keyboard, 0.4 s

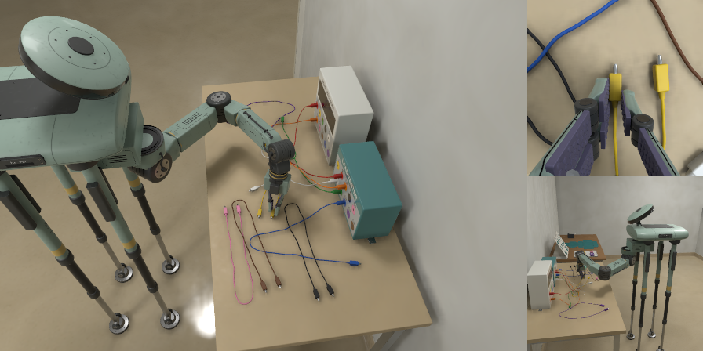R 41 1151 806, -7 97 -23, -96 0 29, 12. Base. Camera 1175, 0 77 64, 100 0 0

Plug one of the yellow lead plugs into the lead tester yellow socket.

> d14 r49 w17 q14 x12
